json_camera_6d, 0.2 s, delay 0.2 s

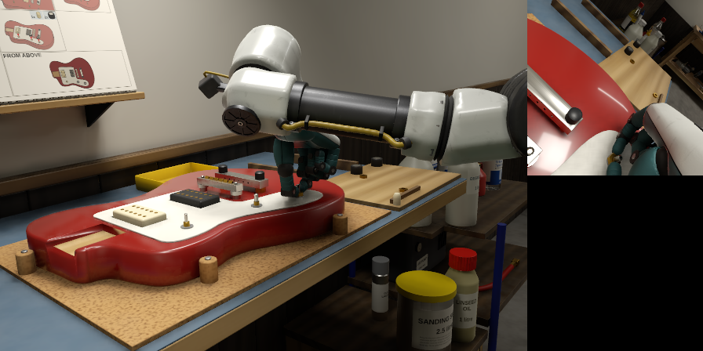R 53 32 731, 4 97 24, 53 -23 82, 3, tips 16 34 106, 19 58 109, 7 45 63, -10 43 56, -22 42 51. Base. Camera 258, -4 -97 -24
{"arm": {"position": [0.053, 0.032, 0.731], "rotation": [-0.848, -0.100, 0.520, 0.529, -0.225, 0.818], "gripper": 0.003, "thumb": [0.016, 0.034, 0.106], "index": [0.019, 0.058, 0.109], "middle": [0.007, 0.045, 0.063], "ring": [-0.010, 0.043, 0.056], "little": [-0.022, 0.042, 0.051]}, "base": [0.000, 0.000, 0.000]}

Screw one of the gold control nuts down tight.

{"arm": {"position": [0.053, 0.033, 0.730], "rotation": [-0.806, -0.115, 0.581, 0.591, -0.218, 0.777], "gripper": 0.000, "thumb": [0.021, 0.053, 0.094], "index": [0.022, 0.039, 0.095], "middle": [0.007, 0.045, 0.063], "ring": [-0.010, 0.043, 0.056], "little": [-0.021, 0.041, 0.051]}, "base": [0.000, 0.000, 0.000]}
